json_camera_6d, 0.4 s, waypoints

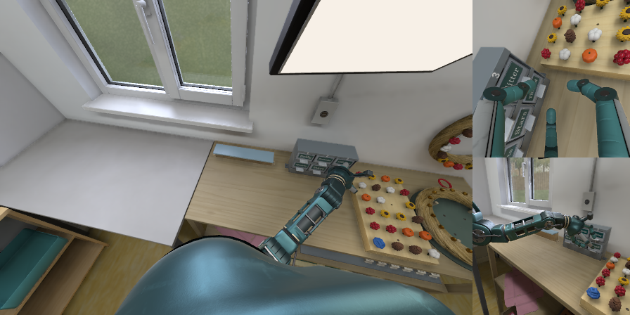R 466 94 721, 62 13 77, -28 96 6, 60, tips 0 -38 153, 33 19 152, -33 19 153. Base. Camera 741, 0 -62 -78
{"arm": {"position": [0.466, 0.094, 0.721], "rotation": [0.730, 0.254, -0.635, -0.277, 0.959, 0.065], "gripper": 0.060, "thumb": [0.000, -0.038, 0.153], "index": [0.033, 0.019, 0.152], "middle": [-0.033, 0.019, 0.153]}, "base": [0.000, 0.000, 0.000]}

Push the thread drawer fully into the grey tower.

{"arm": {"position": [0.462, 0.090, 0.710], "rotation": [0.509, -0.265, -0.819, 0.040, 0.958, -0.285], "gripper": 0.060, "thumb": [0.000, -0.039, 0.152], "index": [0.034, 0.020, 0.152], "middle": [-0.033, 0.020, 0.153]}, "base": [0.000, 0.000, 0.000]}
